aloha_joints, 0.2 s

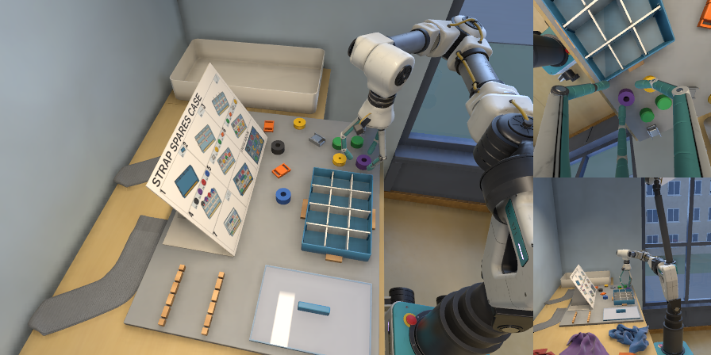R joints 102 88 -73 134 -79 102 -71, 337 -313 85, 0 0 -100, 47 -88 0, 55, tips 0 -34 199, 30 17 199, -29 17 199. Torso joints 202. Base. Camera 464 353 816, 14 -60 -79, -98 -18 -3
[1.775, 1.535, -1.282, 2.335, -1.371, 1.780, -1.237, 0.31, 0.000, -0.034, 0.199, 0.030, 0.017, 0.199, -0.029, 0.017, 0.199, 0.202, 0.000, 0.000, 0.000]

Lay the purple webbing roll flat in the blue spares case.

[1.742, 1.650, -1.295, 2.369, -1.398, 1.748, -1.534, 0.32, 0.000, -0.034, 0.199, 0.030, 0.017, 0.199, -0.029, 0.017, 0.199, 0.202, 0.000, 0.000, 0.000]
